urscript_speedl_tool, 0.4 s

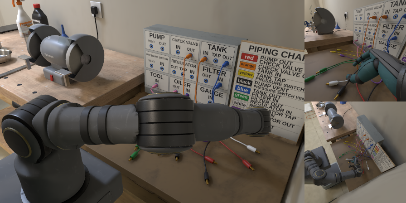R 111 454 600, -70 70 10, 4 -10 99, 17, tips 12 19 104, 13 60 105, 6 37 62. Base. Camera 550, 0 51 86, 100 1 0

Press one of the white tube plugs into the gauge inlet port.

speedl(in_tool([-0.012, -0.007, 0.014, 0.32, 0.05, -0.31]), a=5)
rq_move(202)
set_thumb([0.000, 0.000, 0.000])
set_index([0.000, 0.000, 0.000])
set_middle([0.000, 0.000, 0.000])
set_base([0.000, 0.000, 0.000])
